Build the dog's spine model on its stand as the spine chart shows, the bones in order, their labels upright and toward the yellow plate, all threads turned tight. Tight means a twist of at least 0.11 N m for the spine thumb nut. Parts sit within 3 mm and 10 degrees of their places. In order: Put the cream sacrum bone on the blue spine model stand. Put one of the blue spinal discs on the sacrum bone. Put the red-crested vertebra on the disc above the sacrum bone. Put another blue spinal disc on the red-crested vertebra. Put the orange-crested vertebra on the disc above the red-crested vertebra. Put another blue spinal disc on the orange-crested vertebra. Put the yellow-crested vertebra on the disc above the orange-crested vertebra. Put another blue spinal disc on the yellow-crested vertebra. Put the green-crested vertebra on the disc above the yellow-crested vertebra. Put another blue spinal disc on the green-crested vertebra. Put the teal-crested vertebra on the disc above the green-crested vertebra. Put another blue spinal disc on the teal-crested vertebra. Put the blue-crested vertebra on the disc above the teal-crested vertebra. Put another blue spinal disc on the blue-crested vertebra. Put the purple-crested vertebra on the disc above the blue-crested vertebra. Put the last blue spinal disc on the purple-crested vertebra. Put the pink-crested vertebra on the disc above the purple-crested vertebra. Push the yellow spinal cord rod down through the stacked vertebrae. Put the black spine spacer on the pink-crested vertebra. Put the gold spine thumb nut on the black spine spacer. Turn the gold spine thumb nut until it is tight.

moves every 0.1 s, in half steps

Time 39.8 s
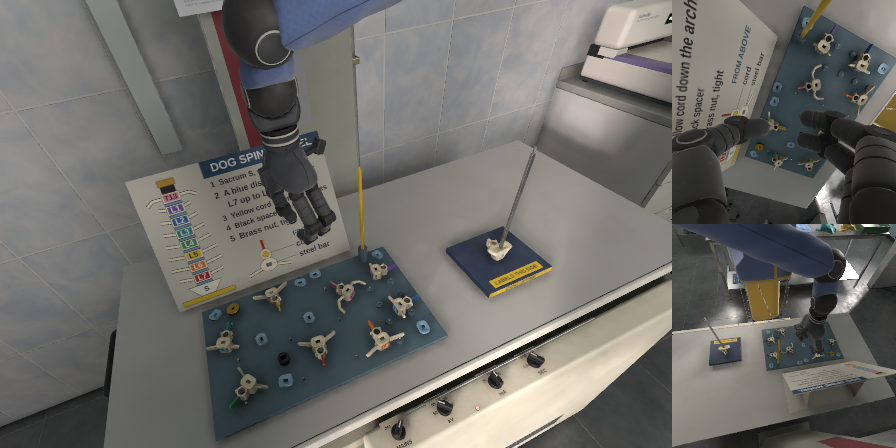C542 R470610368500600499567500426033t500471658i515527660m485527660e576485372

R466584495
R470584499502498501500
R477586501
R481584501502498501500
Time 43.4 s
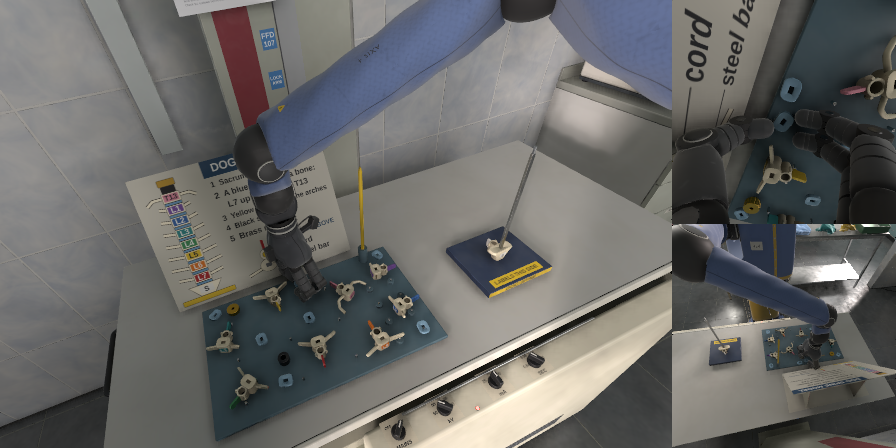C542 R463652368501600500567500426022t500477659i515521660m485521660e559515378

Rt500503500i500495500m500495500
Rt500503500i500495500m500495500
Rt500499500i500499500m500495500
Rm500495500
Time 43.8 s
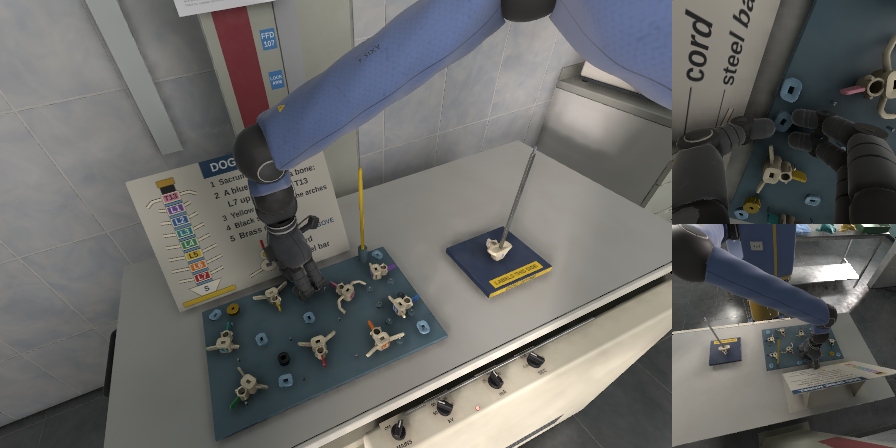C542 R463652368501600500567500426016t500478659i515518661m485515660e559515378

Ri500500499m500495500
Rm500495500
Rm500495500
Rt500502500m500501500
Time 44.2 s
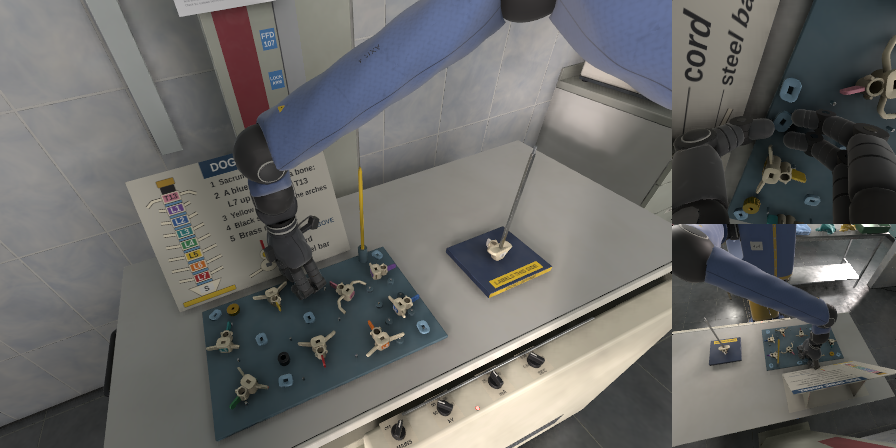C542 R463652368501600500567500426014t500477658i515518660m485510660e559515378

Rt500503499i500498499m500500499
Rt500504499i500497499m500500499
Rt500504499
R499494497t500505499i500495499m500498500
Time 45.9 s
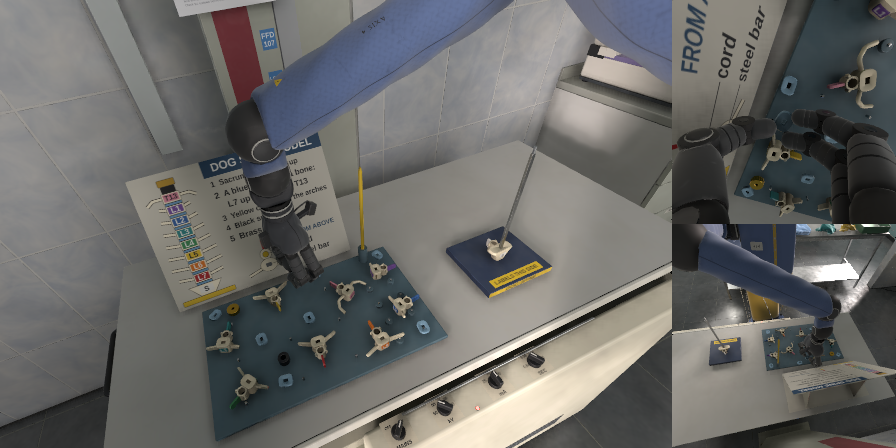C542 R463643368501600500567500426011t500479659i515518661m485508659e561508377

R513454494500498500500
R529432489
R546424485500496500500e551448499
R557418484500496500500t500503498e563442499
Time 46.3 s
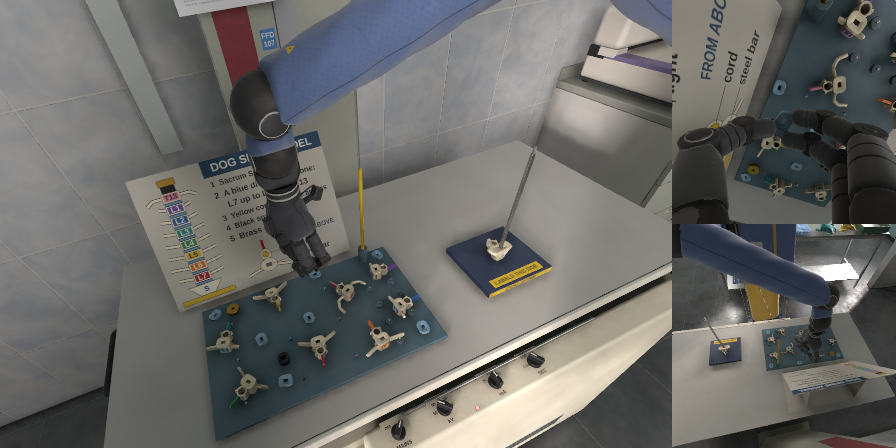C542 R467632367500600500568500427011t500479659i515518661m485508659e569500377

R564420484498494499500t500504498i500495498m500499500e569448500
R570422487e576450500
R573426489498496499500t500505498
R575426490499496497500i500494497m500499499
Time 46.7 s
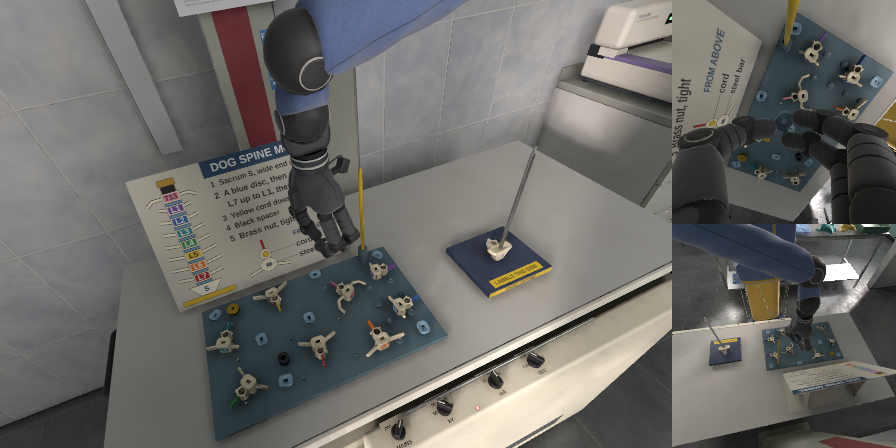C542 R483614364499600501571501429011t500480659i515518661m485507659e585488376

R577426493499494497500t500505497
R578428496m500499499
R579432499498496499500
R582434501498494499500i500493497e590464487
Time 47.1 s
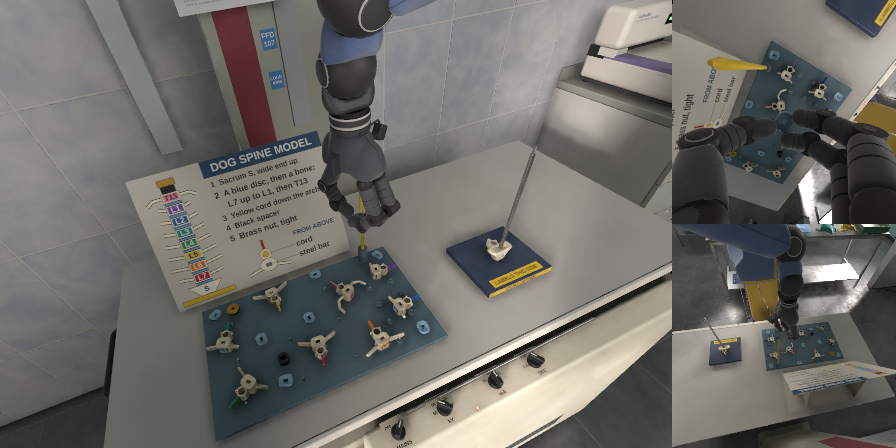C542 R500599364499600501573501432010t500480659i515518661m485507658e605479374

R582436505499494497500e589464482
R586436507499496497500e592470481
R586440510499496497500e596480481
R587444513499496497500e594484480
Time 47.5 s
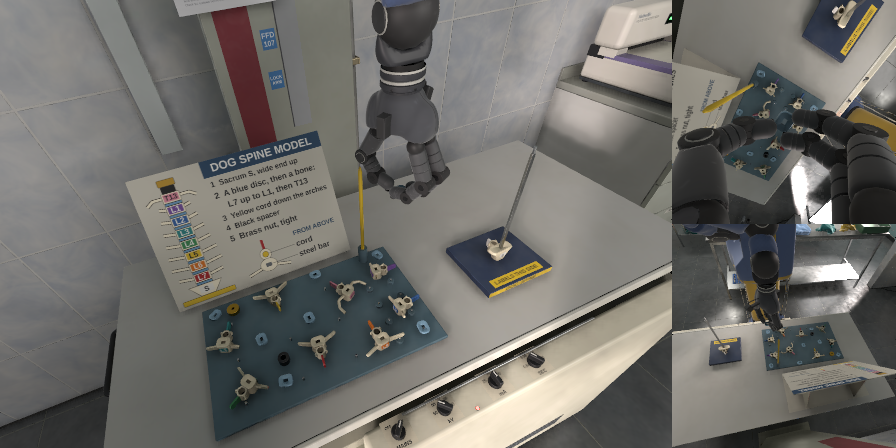C542 R519586366499600501575501434010t500480659i515518661m485506658e626472370

R589448514499496497500e595488478
R591450518499496497500e599490476
R593456519498496499500e598496473
R595462520499496497500m500500501
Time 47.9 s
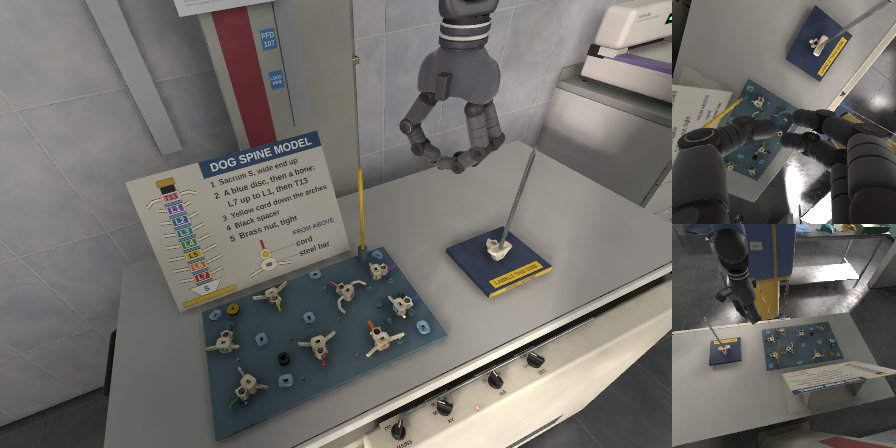C542 R538577370499600500577501437010t500480659i515518661m485506658e647470364

R596466522
R597474523499498497500
R597482523e590516471
R597492523499498497500e583498455
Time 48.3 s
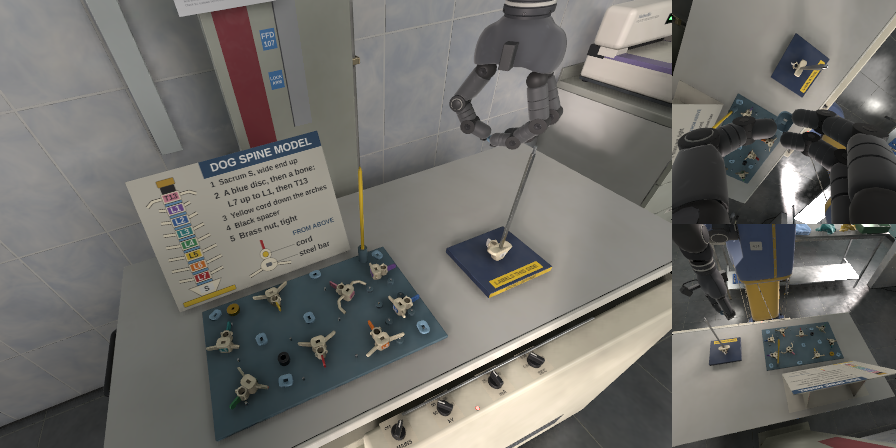C542 R559571375499600500579501438010t500480659i515518661m485506659e667473358

R591500522e575500458
R572510516501498498500e560516476
R550518510501498498500
R529520505
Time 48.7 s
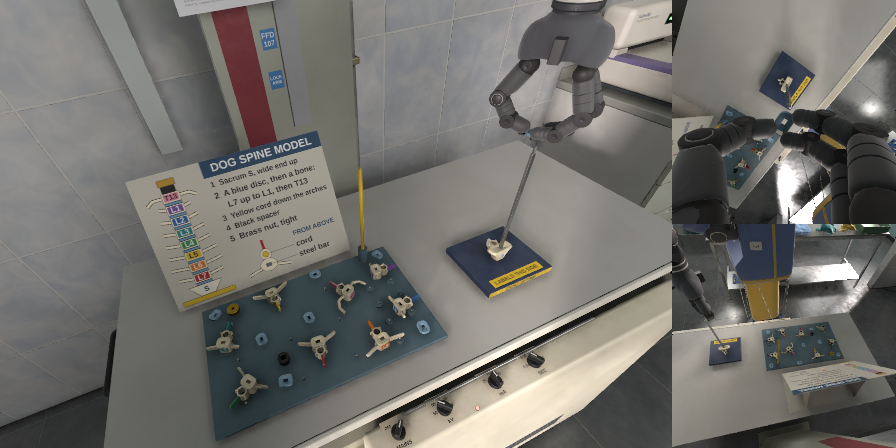C542 R575573379499600500579501439010t500480659i515518661m485506659e681475352

R513516501
R503508499
hold
hold
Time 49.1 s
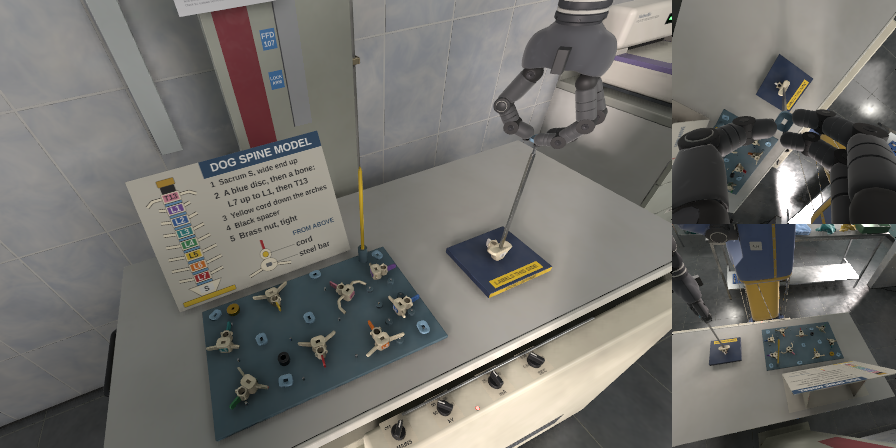C542 R577576380500600500579500439010t500480659i515518661m485506659e682477352

hold
R498504496
R498512496
R500514496
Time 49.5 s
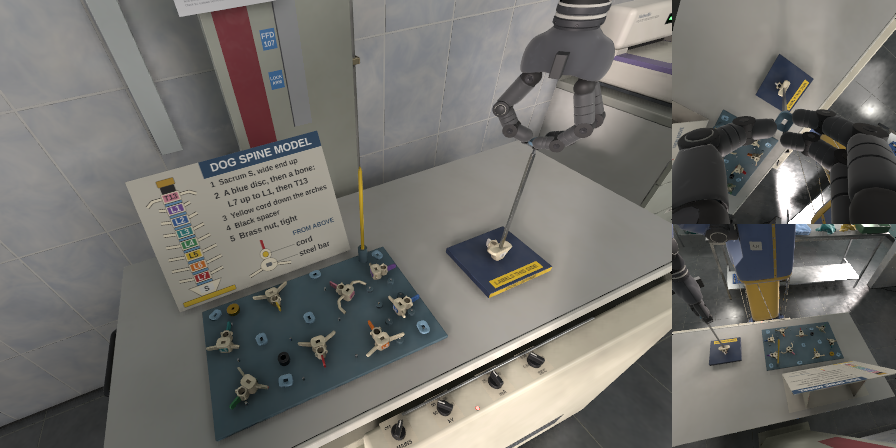C542 R577578380500600500579500439010t500480659i515518661m485506659e682477353

R500514496
R500514496
R499512497
R498506496t500505497i500492496m500501501
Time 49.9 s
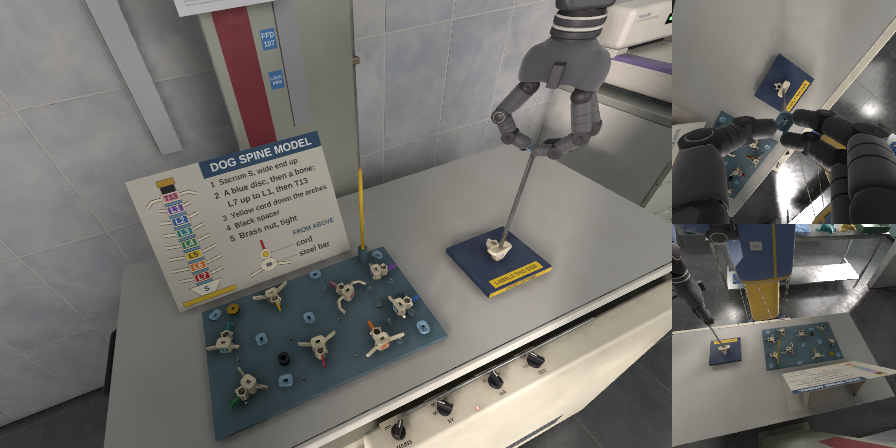C542 R577581380500600500579500439010t500480659i515518661m485506659e682479354

hold
hold
hold
R499510497498500499500
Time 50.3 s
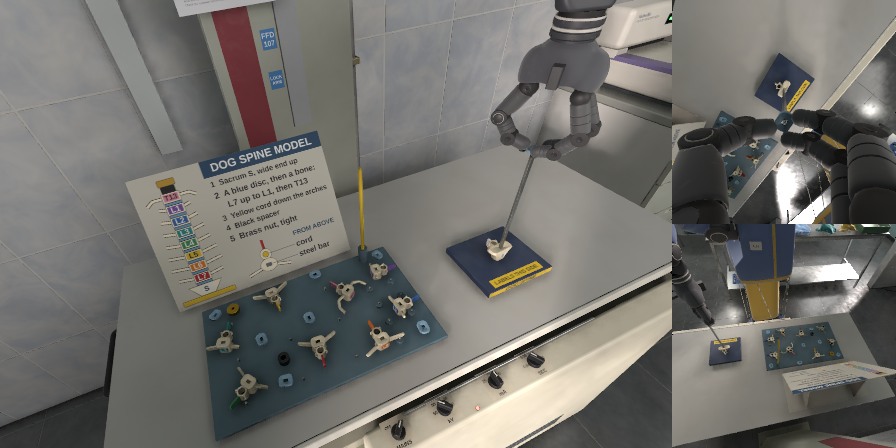C542 R577581379500600500579500439010t500480659i515518661m485507660e682479354

R501524498495500501500i500493496m500501500
R500530500485500505500t500504498e515530511
R500532500476500509500i500494497m500500499
R500532500471500511500t500503499i500495498
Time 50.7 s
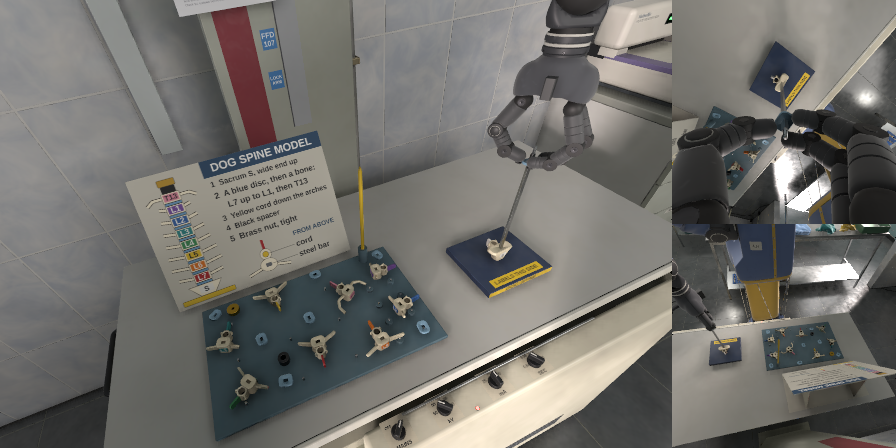C542 R577588380497599490579496439011t500480659i515518660m485508660e683484357

R500534500466500511500t500502499i500496499m500501500
R500536500465500512500
R498540499468500512500
R499552497474500508500e501544523
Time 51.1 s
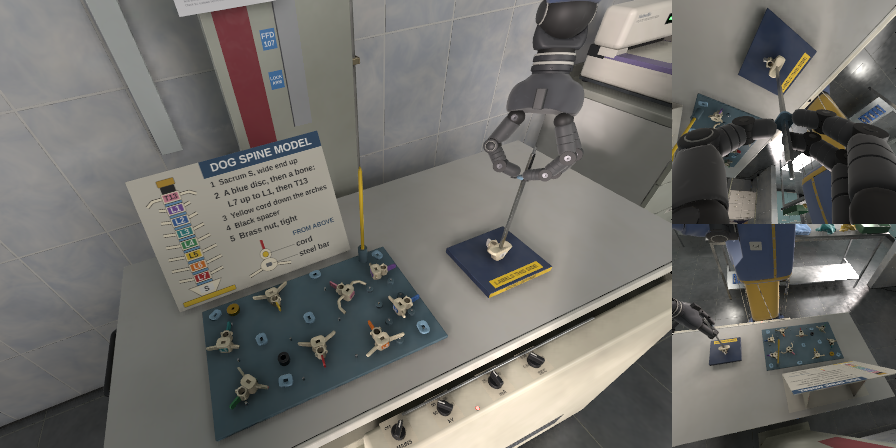C542 R577597380488592464580488442011t500480659i515519661m485508659e685494361

R498566496484500504500e496540523
R498580496492500502500i500495498e496542523
R500590496t500503499m500499500e497546521
R499592495e497546521
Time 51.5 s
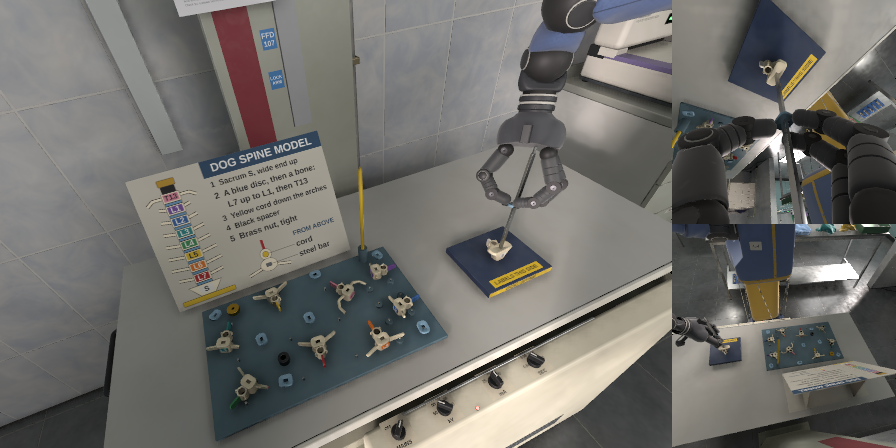C542 R577615380487590458581485443011t500479659i515518661m485508659e684502366

R499592495i500494498e494546522
R499592495e493544521
R499588495
R499570495e502552517
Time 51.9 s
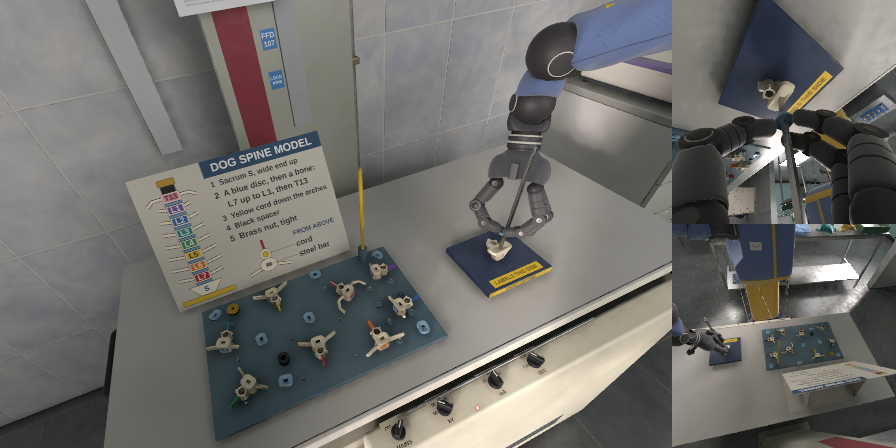C542 R577633380487590458581485443011t500480659i515519661m485507659e681511371

R499550495e506552513
R499534495e508546509
R499522495e510538506
R499510495
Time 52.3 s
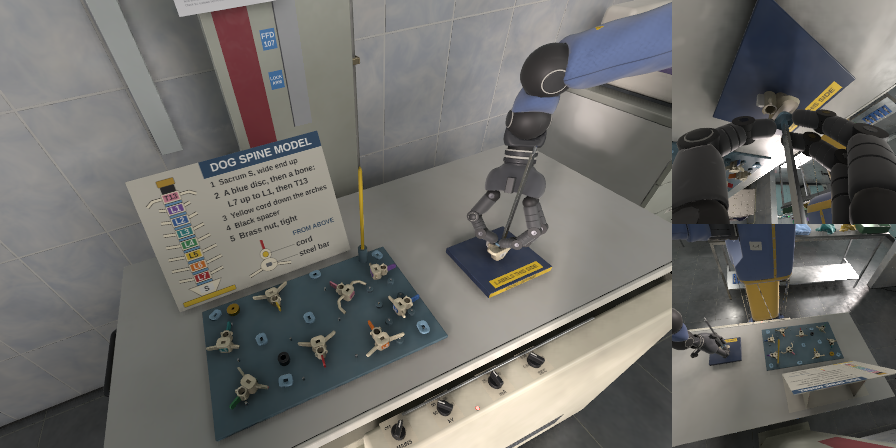C542 R577640380486590458580485442011t500479659i515518660m485507659e682520373

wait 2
Rt500503499i500496498
Rt500501500i500498500
Rt500499500i500501500m500501500e506518501
Rt500498500i500502500m500503500
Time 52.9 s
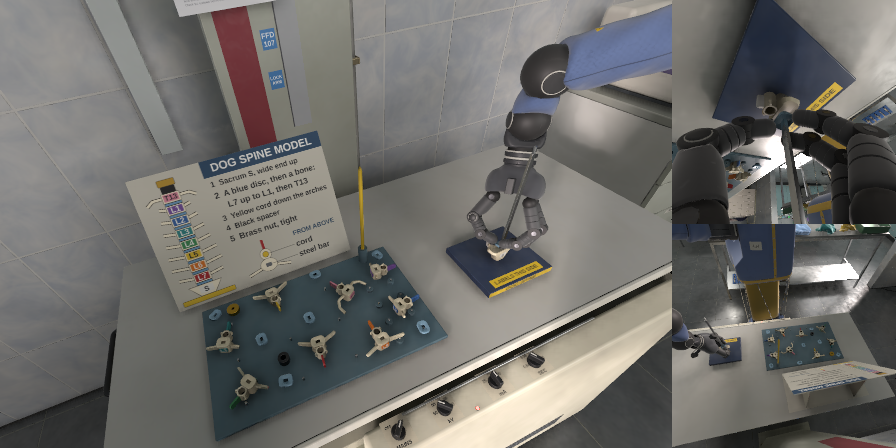C542 R577640380486590458580486442012t500479659i515519661m485507659e683521373

Rt500496500i500504500m500504500
Rt500495500i500505500m500505500
Rt500492501i500509500m500517501
R498496499t500496500i500505500
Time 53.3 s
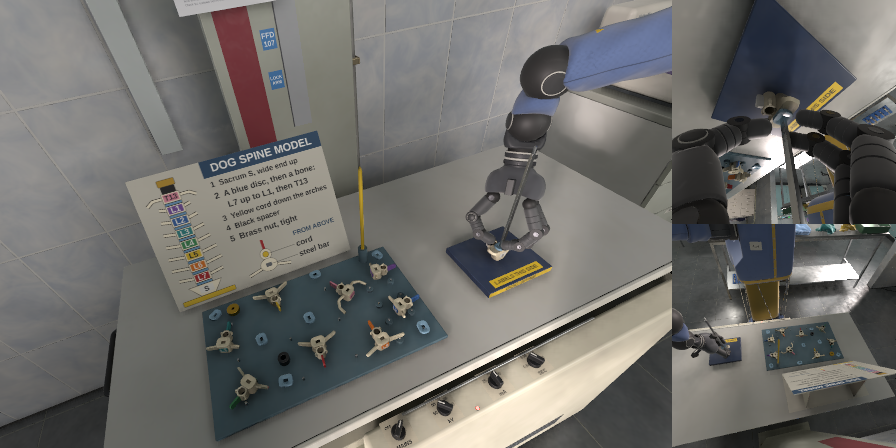C542 R577641379486590458581486442024t500473659i515524660m485515660e683522373

hold
Rm500505500
hold
hold
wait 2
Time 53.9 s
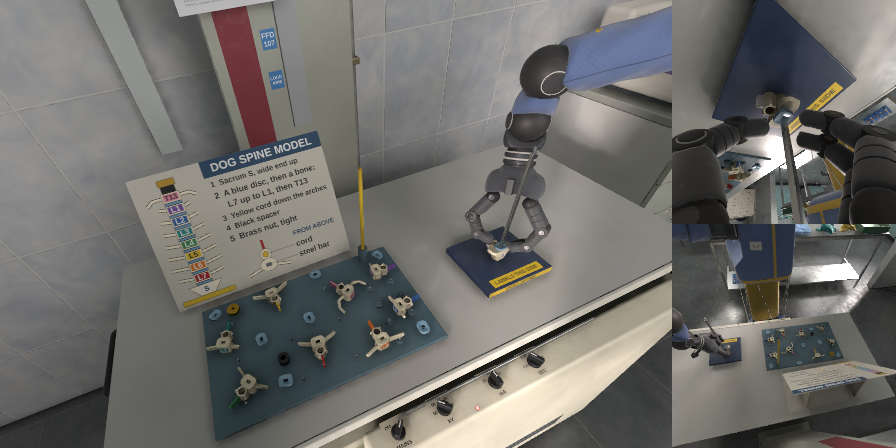C542 R577640380486590458581486442033t500471659i515527661m485527660e683522373

Re506518501
hold
R501496498
R499486497
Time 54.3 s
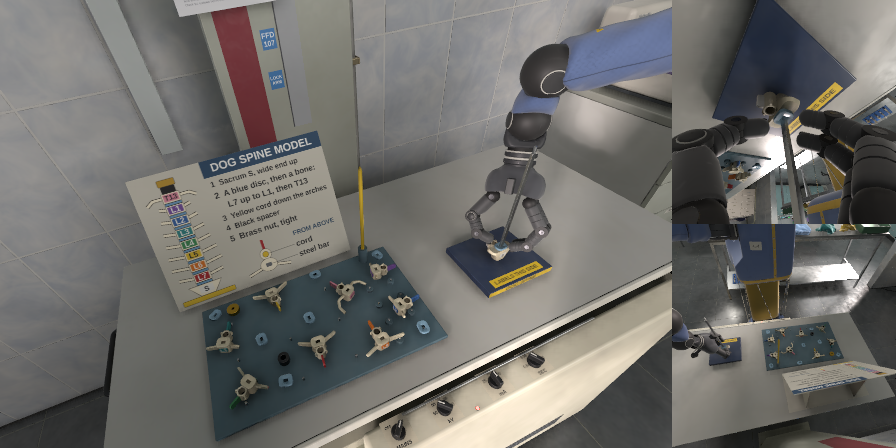C542 R577640380486590458581486442033t500471659i515527661m485527660e684524373

R499474497503500499500
R506464506508500498500
R515458518516500496500
R526462531527500490500
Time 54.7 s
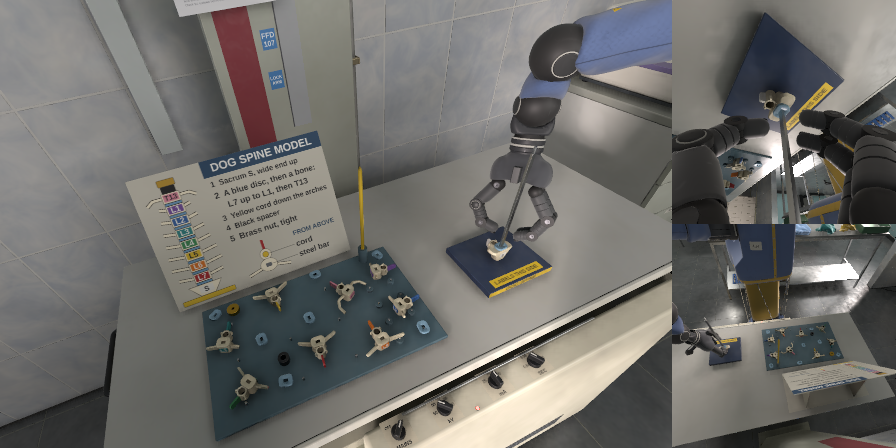C542 R579634382488593464580488441033t500471659i515527661m485527660e686521371

R531470538532498488500
R527476541526486494500e507476488
R518478540516472500500e499474493
R503474539510466503500e484466500
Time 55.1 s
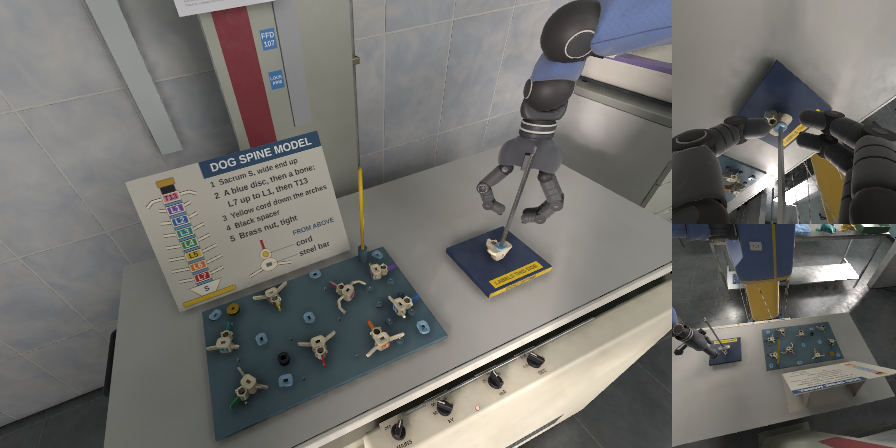C542 R585629391493598480585495448033t500471659i515527661m485527660e688516368

R486468536509464505500e475464504
R469462531510462503500
R455458523510462503500
R439454509510464503500
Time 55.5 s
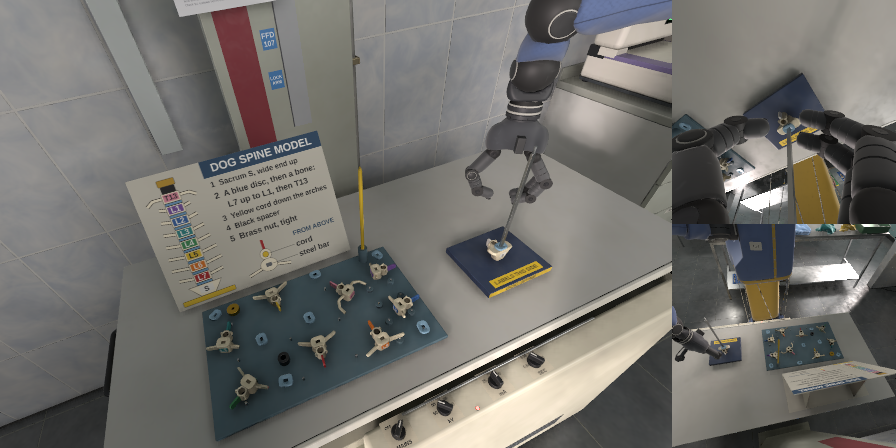C542 R579622398495599485596501473033t500471659i515527661m485527660e680508370

R426454497507464504500
R415458479507466504500e432464519
R410464465508468502500e428462517
R410468451506470501500e429466515
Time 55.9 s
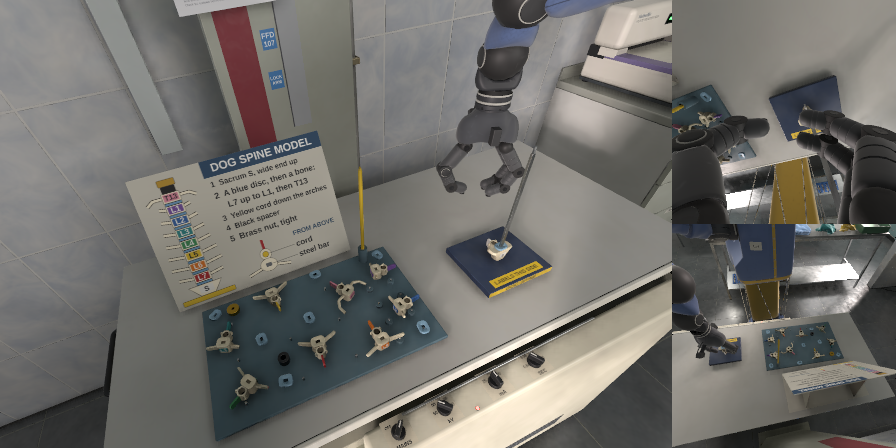C542 R560613394497599490600503501033t500471659i515527661m485527660e666499374

R413474443503474502500e432474514
R418482437503478502500e437480514
R419488436503478502500e432482514
R420494431503480502500e430486513
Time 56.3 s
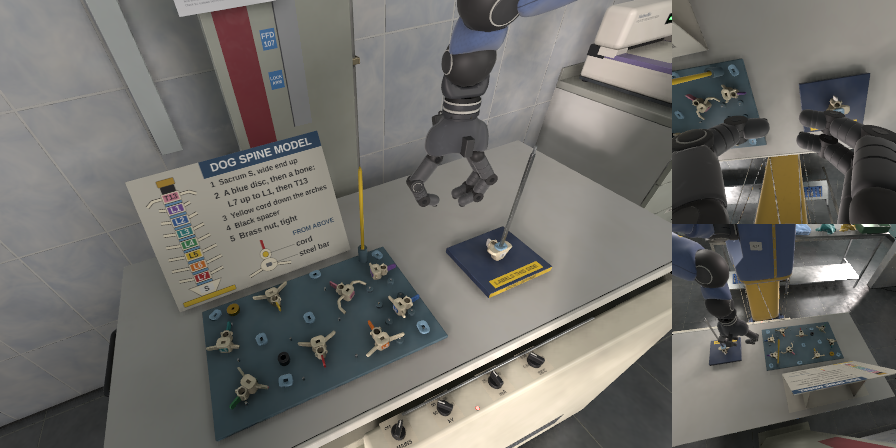C542 R542610382498600492598504518033t500471659i515527661m485527660e650493377

R421498429503482502500e429488512
R424502427503482502500e425490510
R424504427503482502500e423492509
R424508427502482501500e418498511
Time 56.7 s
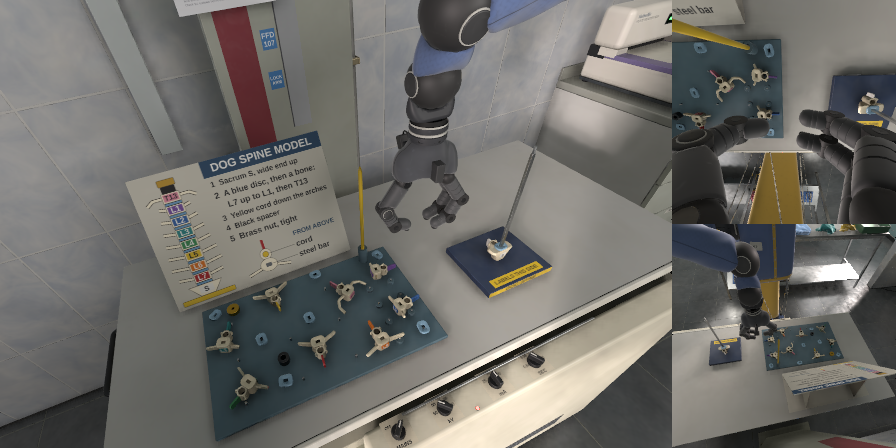C542 R526611366499600495595503532033t500471659i515527661m485527660e632489379

R424512427502482501500e415506511
R428518429502484501500e416520514
R427520431502484501500
R425524430502484501500
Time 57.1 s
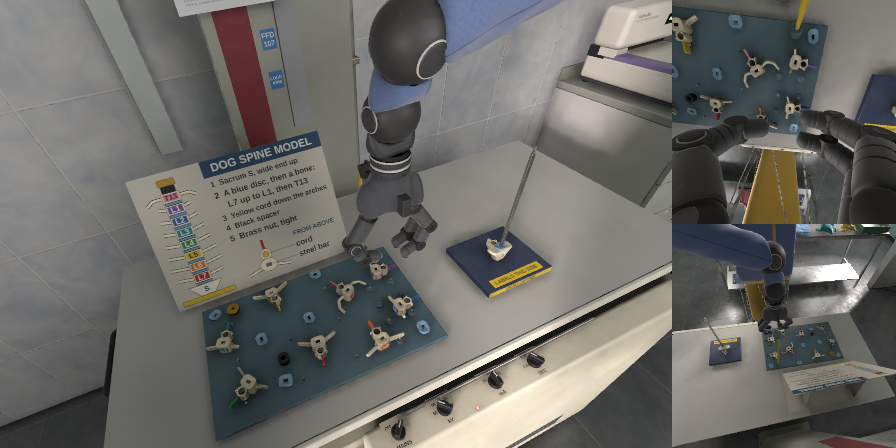C542 R510615352499600496590502543033t500471659i515527661m485527660e612491381

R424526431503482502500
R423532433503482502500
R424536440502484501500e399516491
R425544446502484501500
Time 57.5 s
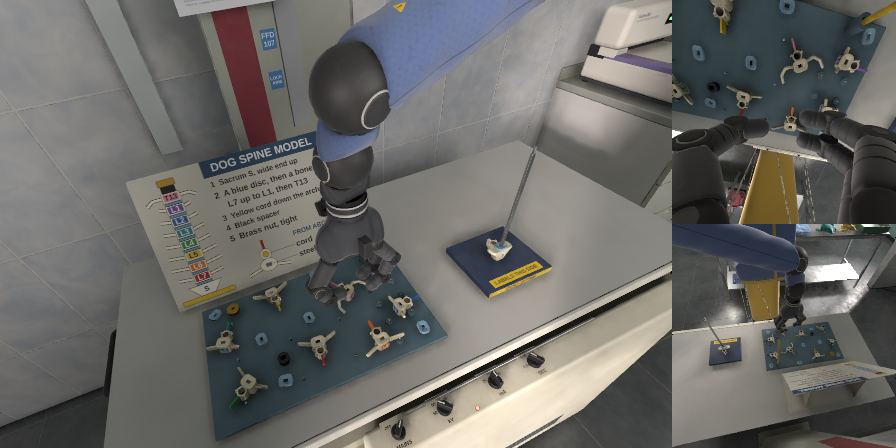C542 R493623339500600498584501554033t500471659i515527661m485527660e589493379

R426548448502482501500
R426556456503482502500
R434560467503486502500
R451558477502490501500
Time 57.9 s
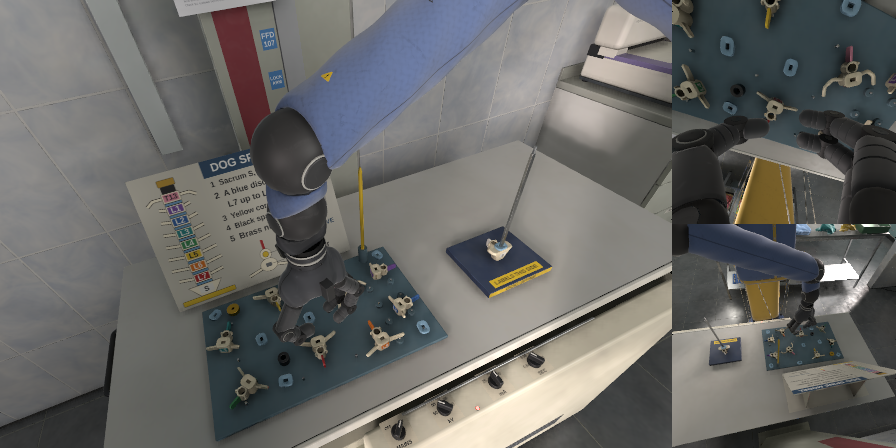C542 R479636331500600499577500564033t500471659i515527661m485527660e567500376

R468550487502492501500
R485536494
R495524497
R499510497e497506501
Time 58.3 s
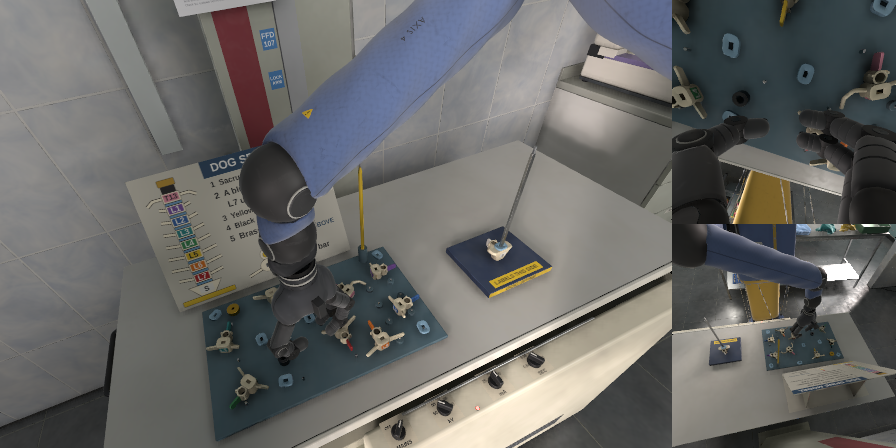C542 R476643330500600500575500566033t500471659i515527661m485527660e561507376

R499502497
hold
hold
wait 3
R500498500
